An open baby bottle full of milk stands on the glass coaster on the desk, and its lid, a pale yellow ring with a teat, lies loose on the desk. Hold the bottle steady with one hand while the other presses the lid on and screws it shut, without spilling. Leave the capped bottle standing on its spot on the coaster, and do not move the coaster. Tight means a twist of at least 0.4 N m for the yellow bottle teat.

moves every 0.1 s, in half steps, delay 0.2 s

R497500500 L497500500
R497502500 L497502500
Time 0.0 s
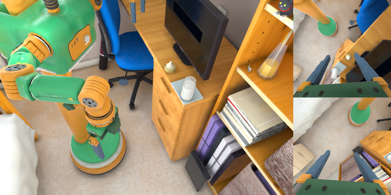C552 R476647323501600500541499591080e427595339 L493640473500600501542500591080e462590513

R499510502e502512501 L499510502e501510498
R499522502e502522501 L499522502e501522498
R497532500e502532501 L497532500e501532498
R497540500e500540500 L497540500e500538500
R497548500e500544497 L497548500e502544501
R497548500e500544497 L497548500e503544503
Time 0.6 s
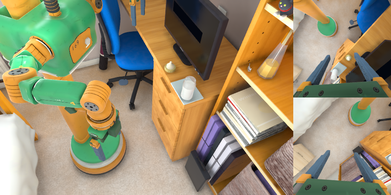C552 R476652323501600500541499591080e427600339 L493645473500600501542500591080e462594513

R496542502e500540500 L499542502e502540501
R497538503e502540501 L497540503e500540500
R499538502e502540501 L496538502e500538500
R497538500e502540501 L497536500e501536498
R497540500e502540501 L497538500e501538498
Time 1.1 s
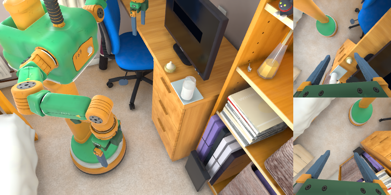C552 R476664323501600500541499591080e427611339 L493658473500600501542500591080e462606513

R497538500e502540501 L499538502e501538498
R499538502e502540501 L499540502e501538498
R499538502e502540501 L497538500e501538498
R497538500e502540501 L497538500e501538498
R497540500e502540501 L499540502e500538500
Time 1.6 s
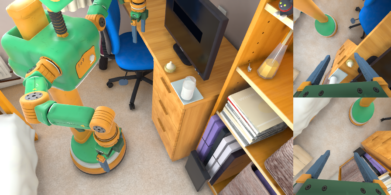C552 R476675323501600500541499591080e427622339 L493669473500600501542500591080e462617513

R499538502e502540501 L499538502e500538500
R499536502e502538501 L497536500e501536498
R497536500e502538501 L497538500e501536498
R497538500e502538501 L497538500e501538498
R497540500e502540501 L499540502e501540498
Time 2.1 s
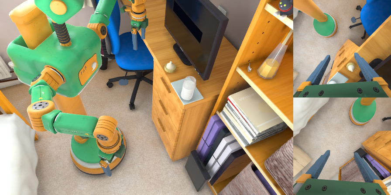C552 R476686323501600500541499591080e427633339 L493679473500600501542500591080e462628513

R499540502e502542501 L499540502e500540500
R499538502e502540501 L497538500e498538499
R497532500e503538503 L497532500e500534497
R497522500e503532503 L499522502e498528496
R499512502e503516503 L499512502e500514497
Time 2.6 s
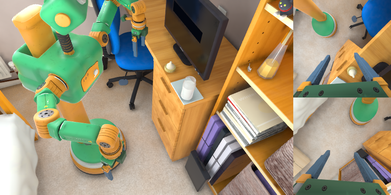C552 R476697323501600500541499591080e427644339 L493690473500600501542500591080e462639513

R499504502
hold
hold
hold
R502502510506504499500 L504502498500490500500
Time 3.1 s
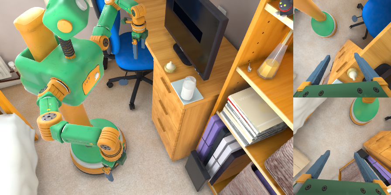C552 R476700323501600500541499591080e427648340 L493693474500600501542500591080e462643513

R509502523511510499500 L513502497500476500500
R521504543521522499500 L523504498500458500500
R533504561533530498500 L532504495498444499500
R543506577541538497500 L538504495500436497500
R549506589548544495500 L538506495501434498500
